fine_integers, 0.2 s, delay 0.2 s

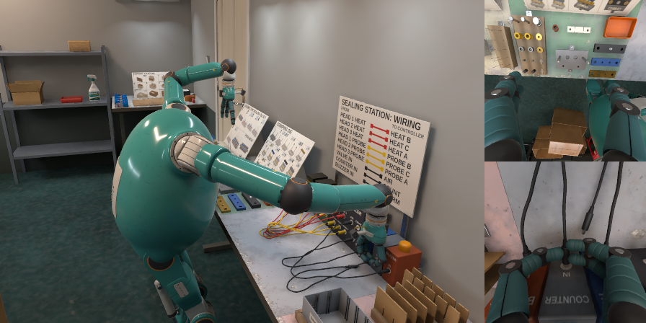R 530 -459 41, 1 0 -100, -2 100 0, 4, tips 0 -11 129, 12 9 131, -12 11 131. L 299 360 337, 0 0 -100, 0 -100 0, 126, tips 0 75 145, 12 -74 147, -12 -74 147. Base. Camera -163 -1268 733, 29 89 -34, 95 -31 1
53035,-45942,4059,-239,31353,-12,398,0,-1099,12922,1151,898,13099,-1152,1120,13057,29915,36025,33684,31394,28,7,12610,0,7514,14544,1152,-7404,14655,-1152,-7404,14655,0,0,0

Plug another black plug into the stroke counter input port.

54417,-45887,4367,-240,31290,-20,0,0,570,11691,1151,-597,12140,-1151,-339,12202,30004,36024,33639,31393,29,-3,12610,0,7514,14544,1151,-7404,14655,-1152,-7404,14655,7,0,1
